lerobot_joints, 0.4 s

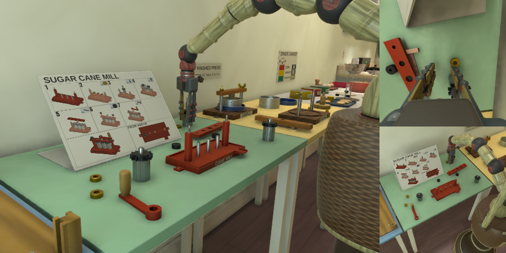R joints -1 58 12 55 0 56 -86, 815 9 60, 0 0 -100, 100 -5 0, 44. Torso joints 349. Base. Camera -101 991 355, 65 -72 -25, -73 -68 3
{"j1.pos": -0.6, "j2.pos": 57.5, "j3.pos": 12.1, "j4.pos": 54.6, "j5.pos": -0.1, "j6.pos": 55.5, "j7.pos": -86.3, "grip.pos": 33, "t1.pos": 349.3, "forward.pos": 0.0, "left.pos": 0.0, "turn_left.pos": 0.0}

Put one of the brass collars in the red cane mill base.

{"j1.pos": -1.1, "j2.pos": 58.7, "j3.pos": 10.4, "j4.pos": 52.2, "j5.pos": -0.2, "j6.pos": 58.6, "j7.pos": -79.3, "grip.pos": 33, "t1.pos": 349.3, "forward.pos": 0.1, "left.pos": -0.1, "turn_left.pos": 0.0}
